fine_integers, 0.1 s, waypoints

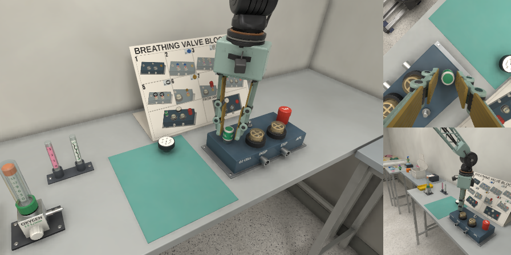R 817 -258 99, -4 6 -100, 78 62 1, 41. Base. Camera 367 147 512, 70 -43 -57, -50 -86 4
81731,-25828,9915,-13429,-27715,-583,4088,0,0,0

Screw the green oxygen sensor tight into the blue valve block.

81628,-25629,10015,-12458,-28853,45,2188,-5,51,2
